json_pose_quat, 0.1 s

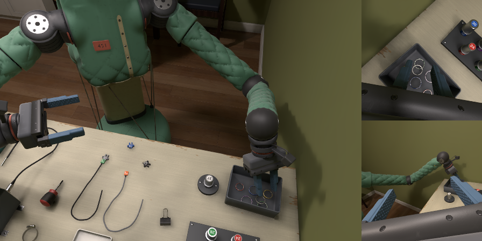R 638 -168 331, 3 100 -7, 100 -2 7, 110. L 911 270 95, 54 -4 -84, -7 -100 0, 38. Camera 1108 -82 810, -58 23 -78, 38 93 0
{"right": {"position": [0.638, -0.168, 0.331], "rotation": [0.458, -0.507, -0.527, -0.505], "gripper": 0.110}, "left": {"position": [0.911, 0.270, 0.095], "rotation": [0.009, 0.959, -0.033, 0.282], "gripper": 0.038}}

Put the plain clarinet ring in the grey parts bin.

{"right": {"position": [0.637, -0.168, 0.331], "rotation": [0.458, -0.507, -0.528, -0.505]}, "left": {"position": [0.888, 0.262, 0.131], "rotation": [0.011, 0.950, -0.033, 0.312], "gripper": 0.078}}
